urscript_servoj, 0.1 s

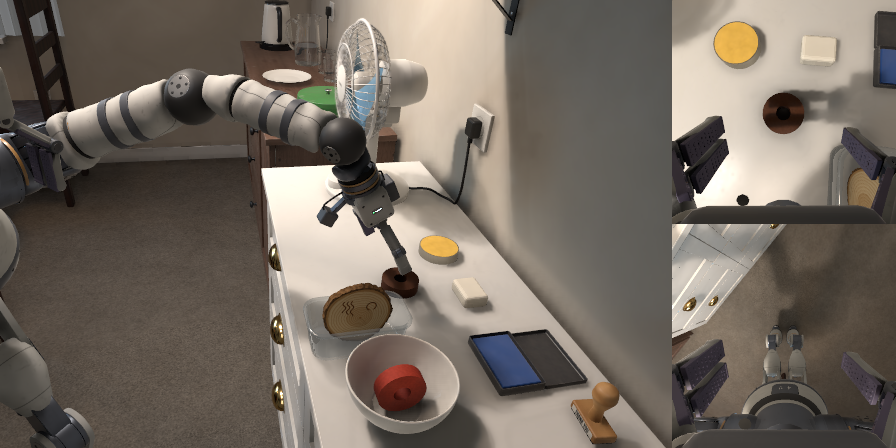R joints 164 6 86 69 -43 -108 69, 343 4 1091, 0 0 -100, 0 -100 0, 120. L joints 146 31 27 48 -60 -65 53, 605 472 889, 27 34 -90, 77 -64 0, 120. Torso joints 370. Camera 889 -194 1371, -44 73 -52, 84 54 5
servoj([2.8546, 0.1020, 1.5037, 1.1988, -0.7481, -1.8837, 1.2052]) # right
rq_move(0) # right
servoj([2.5566, 0.5426, 0.4740, 0.8294, -1.0555, -1.1369, 0.9257]) # left
rq_move(0) # left
set_torso([0.370])

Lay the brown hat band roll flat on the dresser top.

servoj([2.5636, 0.5472, 0.4708, 0.8434, -1.0586, -1.1259, 0.9337]) # left
